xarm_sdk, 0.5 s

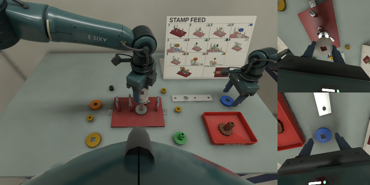R 481 -416 35, -1 0 -100, 100 1 -1, 73. L 424 -10 126, 0 0 -100, 86 -52 0, 53. Base. Head 0 50. Camera 107 0 511, 64 0 -77, 0 -100 0
right.set_servo_cartesian([481.2, -415.5, 35.3, -179.6, 0.3, 90.5])
right.set_gripper_position(561)
left.set_servo_cartesian([424.3, -10.4, 126.5, 179.9, 0.0, 58.8])
left.set_gripper_position(407)
base.move(0.0, 0.0, 0.0)
head.move(0.0, 49.9)

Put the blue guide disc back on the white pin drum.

right.set_servo_cartesian([479.4, -414.9, 13.7, -179.6, 0.3, 90.4])
left.set_servo_cartesian([424.3, -11.2, 102.0, 179.9, 0.0, 58.8])
left.set_gripper_position(329)
